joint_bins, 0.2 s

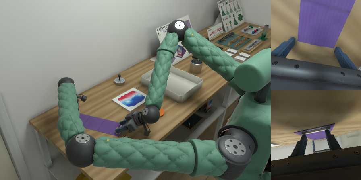R joints 116 6 -117 123 -136 71 -62, 636 198 21, 75 22 -62, -28 96 0, 51. L joints 100 41 -103 82 97 -84 56, 913 281 12, 0 0 -100, -28 96 0, 110. Torso joints 457. Base. Camera 5 981 966, 46 -67 -58, -82 -57 1

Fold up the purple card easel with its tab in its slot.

128 128 128 128 128 128 128 117 128 128 128 128 128 128 128 238 128 128 128 128
